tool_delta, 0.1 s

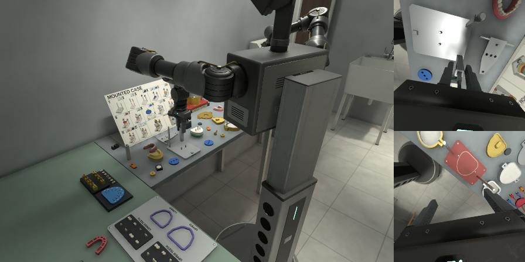R 410 505 1466, -1 100 0, -13 0 99, 110. L -84 669 1182, 0 100 0, -71 0 71, 28. Base. Camera 755, 0 50 87, 100 0 0

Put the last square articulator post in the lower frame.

R500500500 L500500473 B500500500
